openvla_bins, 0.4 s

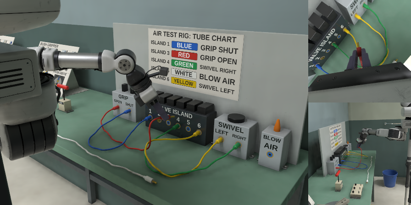R 33 43 1001, 54 75 37, 17 33 -93, 13. Base. Camera 521, -1 -95 -33

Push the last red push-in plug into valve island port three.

95 116 169 127 72 108 0 128 128 128
